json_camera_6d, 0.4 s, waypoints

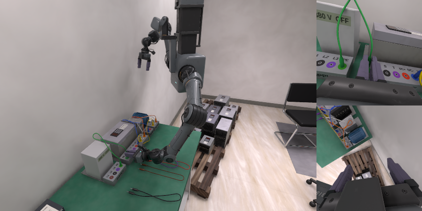R -127 -322 1403, -14 92 37, -74 -34 58, 94. L -195 305 1045, -89 5 45, 39 -42 82, 10. Base. Camera 817, -2 -89 -45
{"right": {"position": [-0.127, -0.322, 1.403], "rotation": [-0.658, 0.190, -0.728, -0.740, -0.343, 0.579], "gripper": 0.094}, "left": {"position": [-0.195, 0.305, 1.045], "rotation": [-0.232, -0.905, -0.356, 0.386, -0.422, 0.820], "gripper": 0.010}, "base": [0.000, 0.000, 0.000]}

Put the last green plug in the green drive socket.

{"right": {"position": [-0.127, -0.322, 1.403], "rotation": [-0.658, 0.190, -0.728, -0.740, -0.344, 0.579], "gripper": 0.094}, "left": {"position": [-0.191, 0.316, 1.052], "rotation": [-0.233, -0.905, -0.356, 0.386, -0.422, 0.820], "gripper": 0.000}, "base": [0.000, 0.000, 0.000]}
